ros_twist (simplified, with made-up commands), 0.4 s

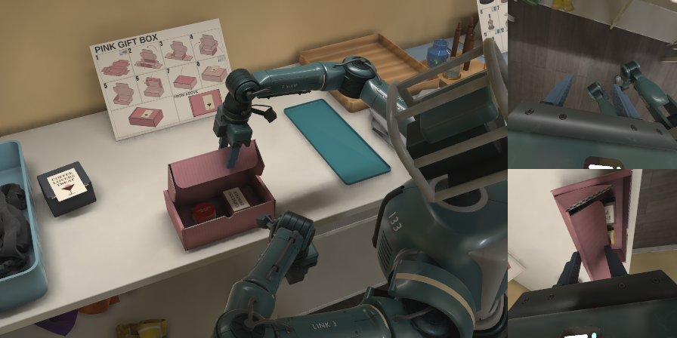R 568 -142 967, 23 8 -97, -72 68 -11, 44. L 326 103 876, 19 -18 -97, -69 -72 0, 70. Base. Camera 39 828 1823, 33 -70 -63, -92 -39 -4

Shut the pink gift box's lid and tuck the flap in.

right_twist: {linear: {x: -0.006, y: 0.007, z: -0.006}, angular: {x: 0.00, y: 0.01, z: 0.00}}
right_gripper: {position: 0.042}
left_twist: {linear: {x: 0.000, y: 0.000, z: 0.000}, angular: {x: 0.00, y: 0.00, z: 0.00}}
left_gripper: {position: 0.070}
cmd_vel: {linear: {x: 0.000, y: 0.000}, angular: {z: 0.000}}
